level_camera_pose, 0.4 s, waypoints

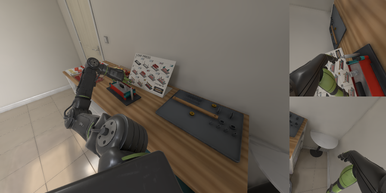R 340 132 -272, 0 100 0, 94 0 33, 96, tips 15 -12 123, 21 106 124, 4 106 125, -13 107 122, -28 104 102. L -158 339 626, 19 70 68, -95 -4 31, 96, tips 15 12 123, 23 -106 124, 6 -105 126, -10 -40 66, -21 -39 60. Base. Head 71 37. Camera 498, 0 61 80, 100 0 0
R585533182500600500594500533096t500500500i500500500m500500500r500500500l500500500 L460585407519570568405496531096t500500500i500500500m500500500r500500500l500500500 B500500500 E500500

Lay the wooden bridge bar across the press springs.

L467584405514573567403496525093t500495501i500503501m501499500r500500499
